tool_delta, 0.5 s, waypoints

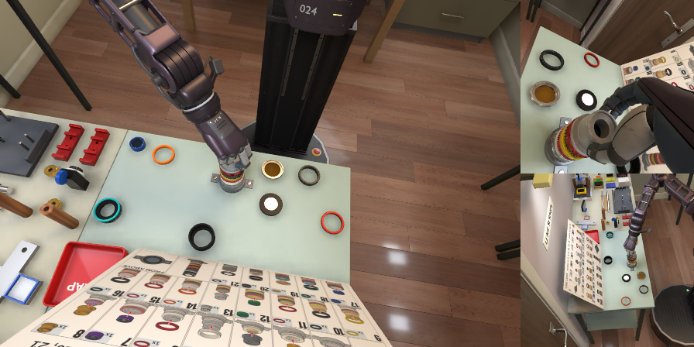R -20 496 291, -1 100 0, 78 1 -62, 35, tips 12 14 104, 20 62 105, 5 61 105, -8 34 48, -18 34 44. Base. Camera 621, 7 89 45, 100 -8 0

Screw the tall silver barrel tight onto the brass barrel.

R502499500501501602485t503518497i499491498m500492498r500500500l500502499
